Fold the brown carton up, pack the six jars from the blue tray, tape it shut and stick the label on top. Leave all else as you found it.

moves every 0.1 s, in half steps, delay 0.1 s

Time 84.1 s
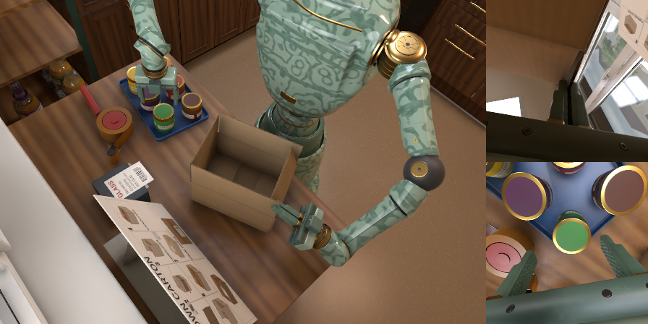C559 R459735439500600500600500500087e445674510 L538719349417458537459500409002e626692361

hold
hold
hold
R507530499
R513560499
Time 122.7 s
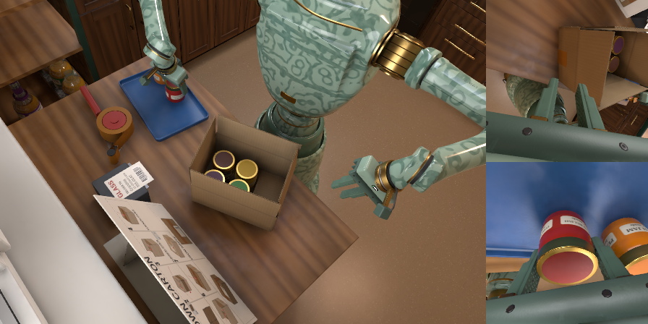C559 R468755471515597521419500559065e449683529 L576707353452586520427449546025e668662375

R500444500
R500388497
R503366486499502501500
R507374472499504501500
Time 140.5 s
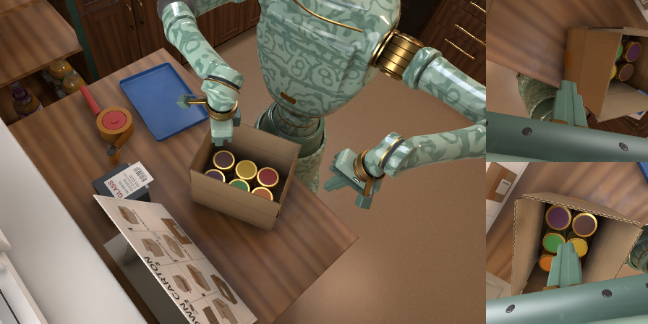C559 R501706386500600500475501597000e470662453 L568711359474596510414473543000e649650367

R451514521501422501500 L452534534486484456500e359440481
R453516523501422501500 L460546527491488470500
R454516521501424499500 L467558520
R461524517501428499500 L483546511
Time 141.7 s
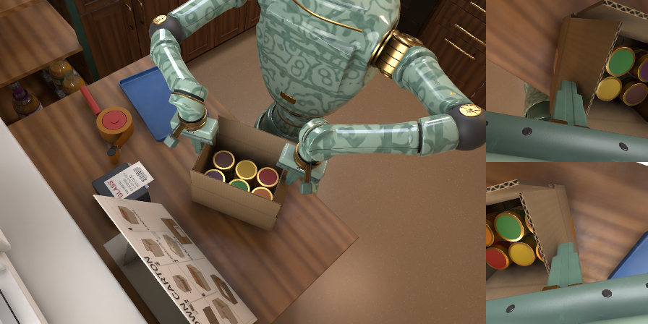C559 R494725389520598493408521534000e465692461 L548726369480598508409479535000e630653361

R544542486480500450500 L457534516518500549500
R534552490488502467500 L469544510513500534500
R524556494496500487500 L479552506
R514556498500500497500 L489554502e483520494
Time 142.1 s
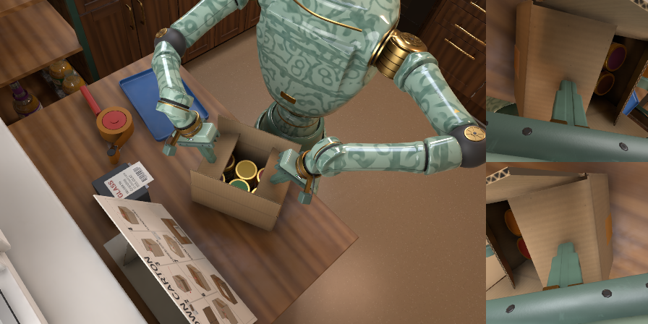C559 R501732386546587482419549531000e466703465 L541732372454587518419451531000e635664360

R506552500 L497550500e483512497
R503536500 L500532497
hold
R504508499 L501492499
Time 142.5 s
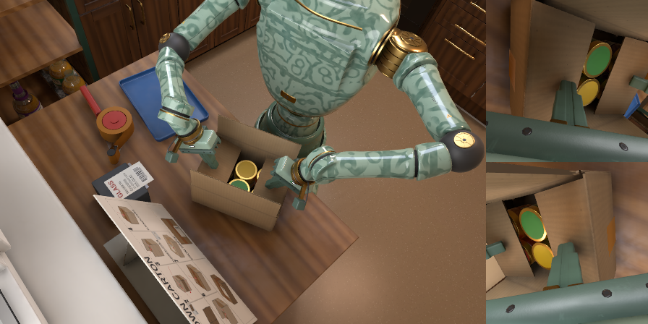C559 R502738386547586481419551530000e469707466 L539741372453586518419450531000e633667359

R503486500 L501468499
R497466503503500506500 L510452496499500496500
R484448507503500509500 L519446494496500493540
R468432519504500510500 L520438492495500486540
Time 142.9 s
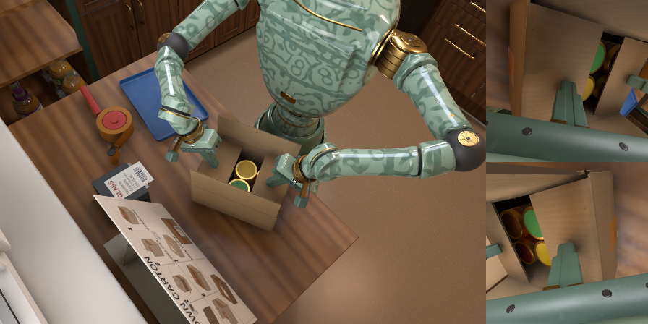C559 R502733386546587483418549531000e467702465 L540734371454587517419451531000e635663360

R459414530505500511500 L516432493492500480540
R460418557 L486450502489500474540
R468436585501500504500 L451478513488500467540
R480458596500508500500 L429494518487502463531
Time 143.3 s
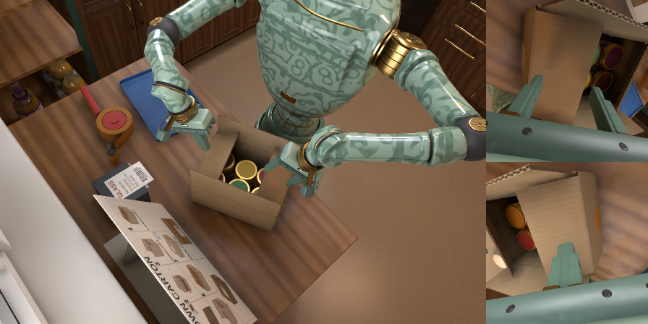C559 R495718395540590484415543532000e457692473 L540723371468594512412466533089e624653361

R496470586501516499500 L424496519486502464500e352456524
R522482567501532499500 L427496516487500466500e357462538
R544492547501548499500 L432494515488500470500
R554500537500556497500 L462492509496500490500
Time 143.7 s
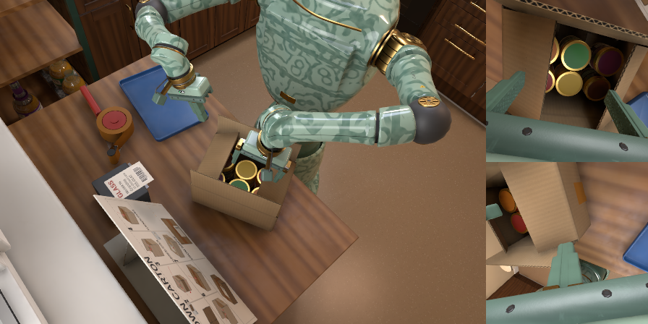C559 R496712411536590477422543546000e451690487 L524722374494600503407493536110e594645368

R557504534499560499500 L500492500505500517500
R560502532499560499500 L519504494510500531500
R559502527499558499500 L511520495512500533500
R535520511500544497500 L486522505508500523500
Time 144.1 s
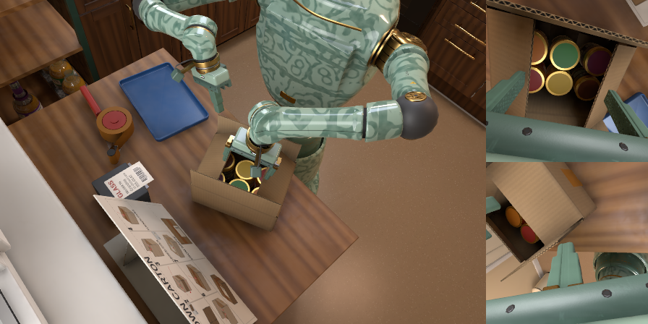C559 R508713418524590463449544574000e450688489 L523722374483598507408482535110e603650363

R510540488500524497500 L467514515
R499534484500510497500 L471520513496500487500
R499514493 L489538505488500470500
L504550499487500466500
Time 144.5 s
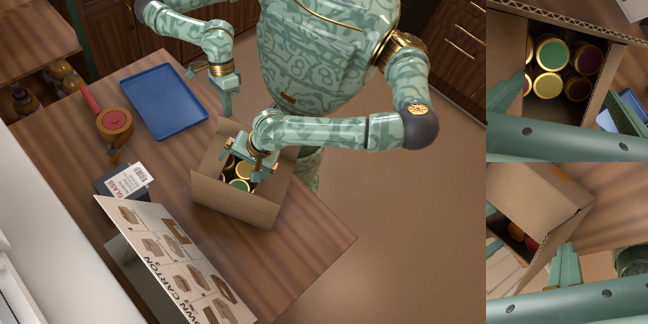C559 R510719416518590459464545582000e451691488 L518727376483598507408482535109e594651365

L513556496488500473500
L513556496493500484500
L507550499
L501532499
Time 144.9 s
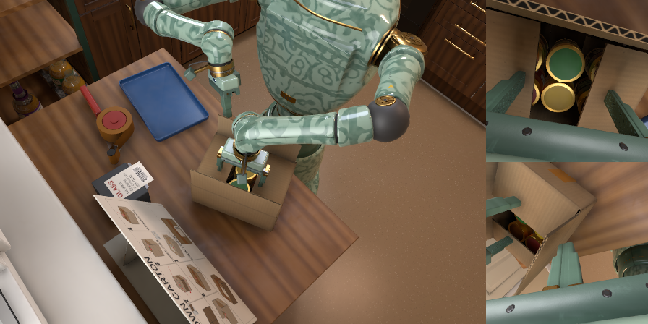C559 R510719416519590459463545582000e451691488 L520738375500600500407500536109e586655368

L501516499
hold
hold
hold
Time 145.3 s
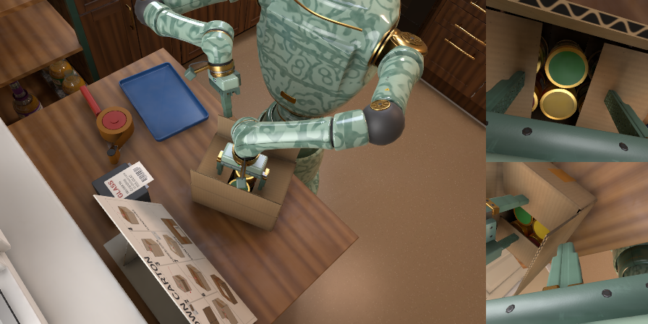C559 R510719416519589459463545582000e451691488 L520740376500600500407500536110e586656368

R490500471
R478502441
R474510431
R474522434
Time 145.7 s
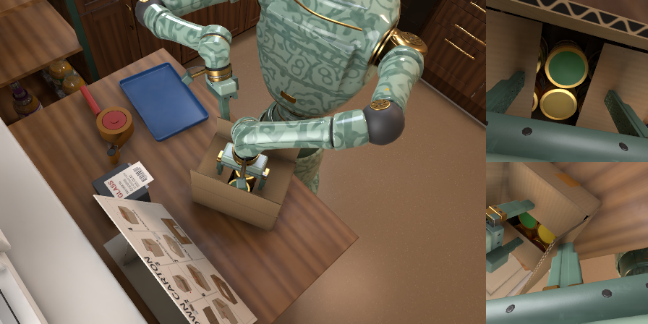C559 R508719411519590460463544582000e452691485 L520740376500600500407500536110e586656368

R478532438 L503504500500500500500
R482538446 L504494502500500500460
R488528467e515526486 L511450495500500500460
Re507516496 L520402486500500500460
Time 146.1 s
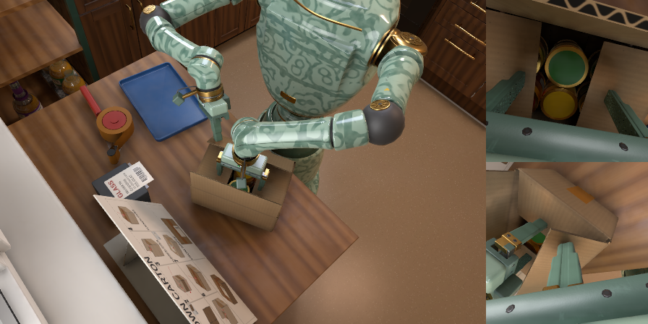C559 R503725399519590460463544582000e455696479 L519740375500600499407500536108e586655368

L519388471493500504484
L513398455481502506500
R500502497499500501500 L502422432463500513500
L491446412450500520500
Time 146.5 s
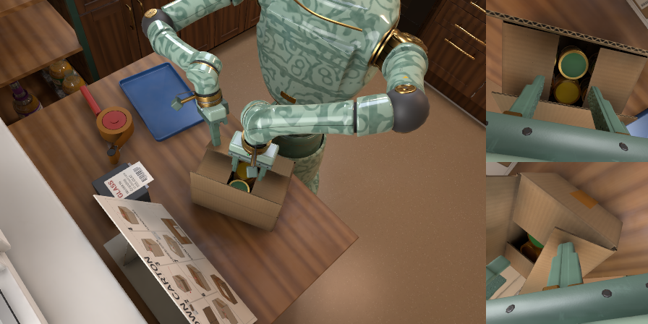C559 R503727397519590460463545582000e456697479 L523717367496599490407500536060e595640369

L485474402451500518500
L483498409461500514500e498494504
L490538449477500508500
L500564494
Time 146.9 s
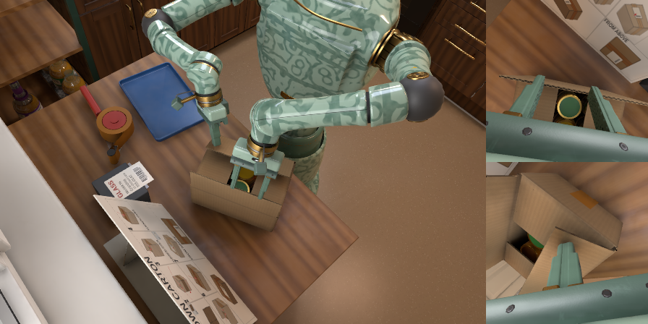C559 R503727397519590460463544582000e456698479 L520714349485590460407500536060e596638370

L513550534
R499504496 L522524556
R497514491 L526522563500500500500
R495524486 L525530562
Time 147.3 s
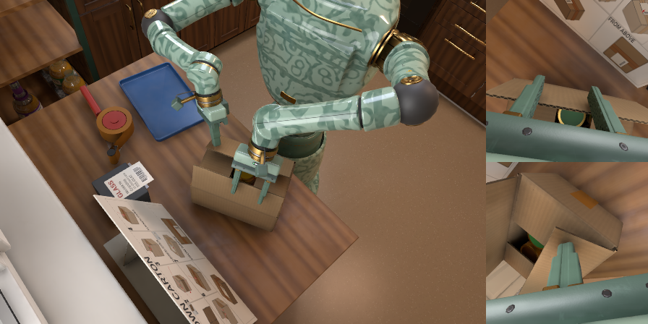C559 R503727397519589459463545582000e456698478 L523722356484589458407500536060e596639370

R493530484 L522542556
R495528486 L521552552
R496520490 L517556539
L512552527
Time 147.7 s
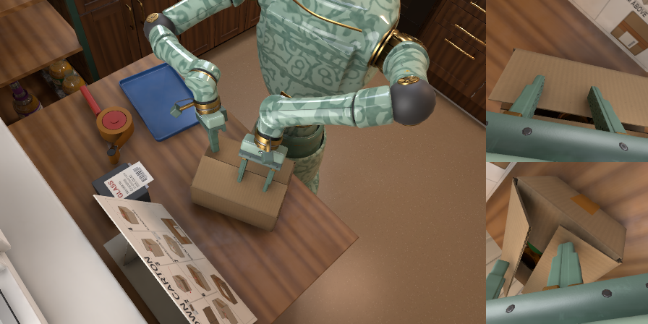C559 R502732395519590460463545582000e457701478 L527728366484589457407500536060e594641370

L505534514
L504516507
hold
hold
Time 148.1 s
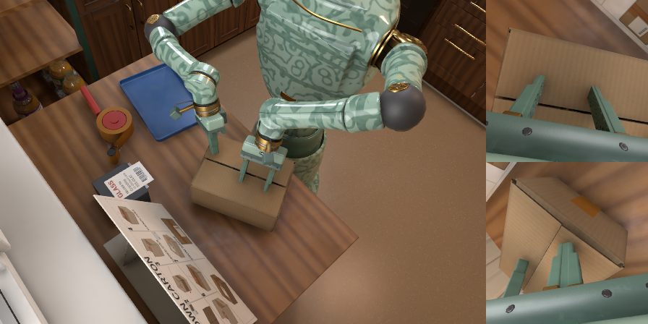C559 R502733394519589459463545582000e458701478 L528735369484589457407500536060e591644369

hold
R501458524 L496468487e513478505
R496416545 L491434473503498500540e524462508
R467398547 L491412470501498501540e534454510
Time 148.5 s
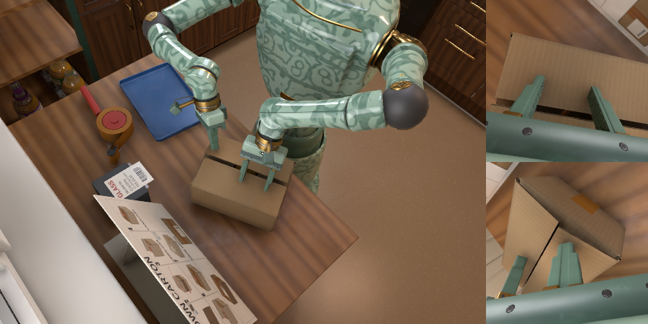C559 R502727397519589459463545581000e456699479 L527731367484589458407501536060e592643370

R431410535503504500540 L499408473500500500538
R398450538513524505540 L512396475
R380490547521548511540 L520394484500504503500
R375512554525560515526 L506432503497524508500
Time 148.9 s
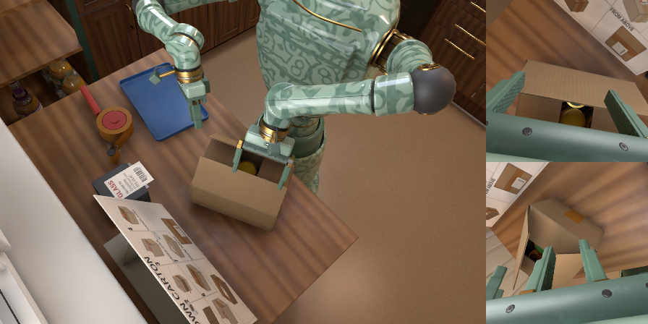C559 R485713405512592462472540587043e450686487 L528711362484589458407500536110e601633372

R374518555526562514500 L481476521495546515500
R372522557526562514500 L464502529494558520500
R375528557526560514500 L462506530494562520500e533526480
R381534557525558515500 L465504533494562522500
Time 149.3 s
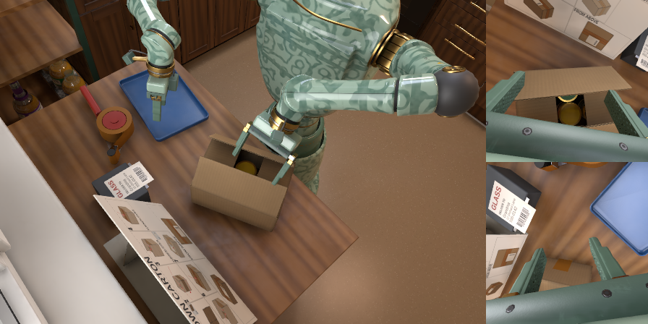C559 R456718418488598482516519597060e447678497 L523706366458584466428492569110e612633369

R385540556525556515500 L468502536494560522500
R388550553525554515500 L468502536495560521500
R391556553524554513500 L465504536495560521500e520538481
R394560553522554515500 L466504537494560522500e517534484
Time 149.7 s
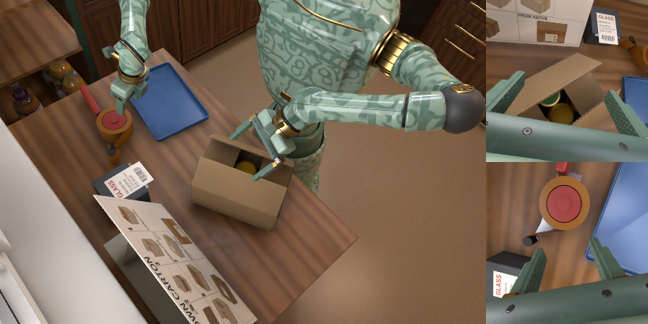C559 R432728428477597507552506585060e447678497 L516706374436575487466487593110e618641365

R395562555522552515500 L469502537494562522500
R398564555524552513500 L472502537495562521500
R406560549521548513500 L471502536495560521500
R442538532512530510500 L472502534494558522500e498590474
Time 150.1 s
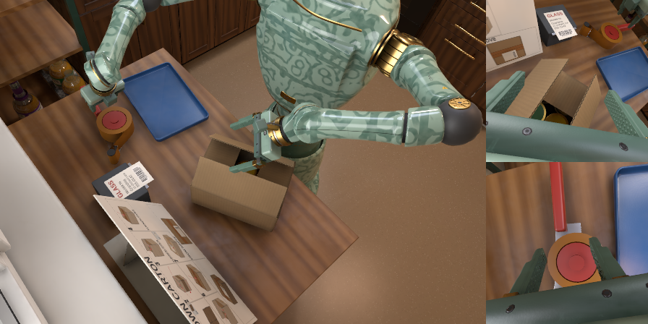C559 R411742439476592532579499561060e449683489 L510707382426566515512490599110e619648362

R480512514505512506500 L476502533494558522500e495612474
L481502535495560521500
L481502535497558520500
R499502501 L485502525498538516500
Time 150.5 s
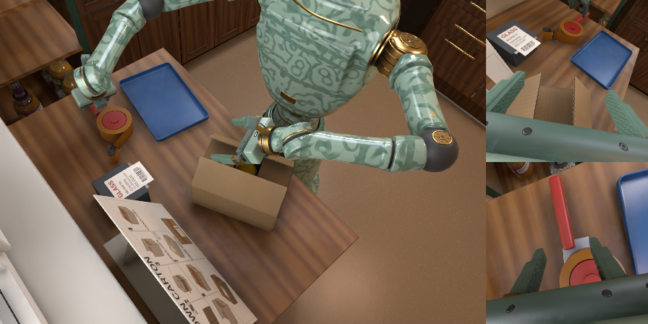C559 R408743440476591535582500557060e449684487 L505708388429557541548497588110e617665358

hold
R501498501
hold
hold
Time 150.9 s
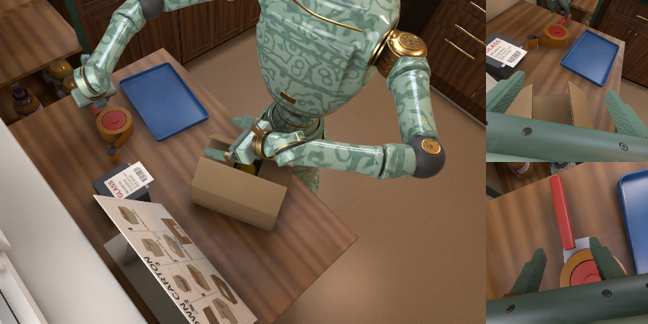C559 R408743440476591535582500557060e449684487 L504708390431554549558500582110e614672358

hold
R500500500
R500500500 L501500499
hold
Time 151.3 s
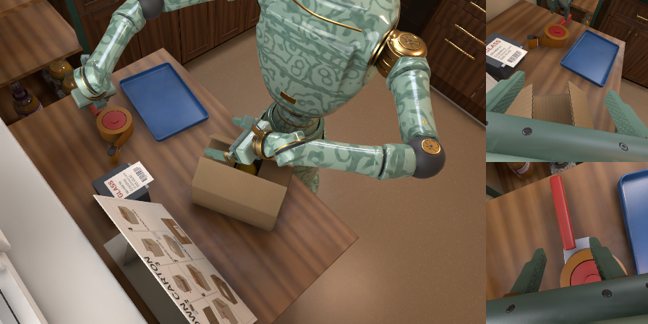C559 R408744440476591535582500557060e449684487 L504708390431554549558500582110e614672358

hold
hold
R487530524
R475560543
R478574537
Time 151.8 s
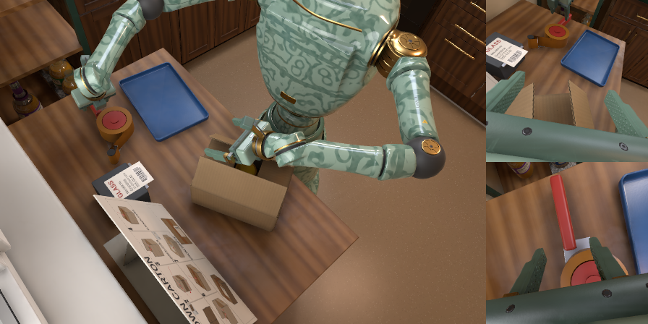C559 R406748443476590535582500557060e449687490 L504708390431554549558500582110e614672358

R488570519
R497560506 L501498501500502500500
R500546503
R501526501
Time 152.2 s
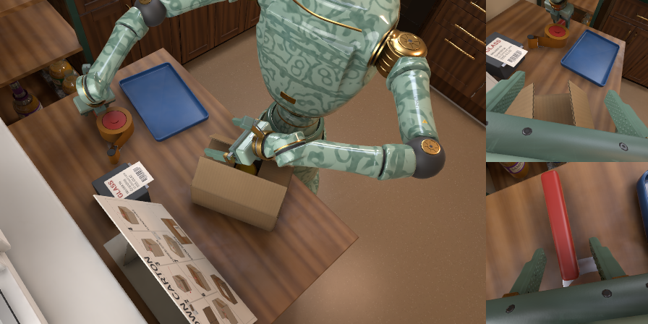C559 R404762447476591535582500557060e451694488 L504708390432554549558500581110e614672358

L501500501
hold
R500498500500500500460
R500498500500500500460
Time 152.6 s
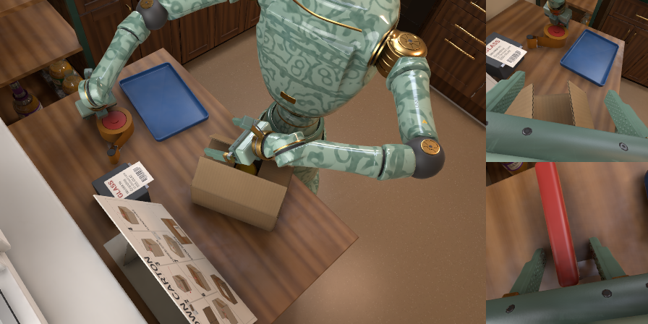C559 R404764447476591535582500557057e451694488 L504708390432554549558500581110e614672358

R500498500500500500460
R501498501500500500490
R501498501500500500490
R501498501500500500490
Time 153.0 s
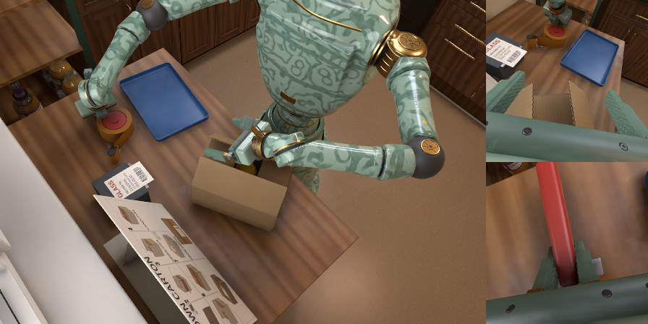C559 R404764447476591535582500557022e451694488 L504708390432554549558500581110e614672358

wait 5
R501496501
hold
hold
R501460501
R503420500
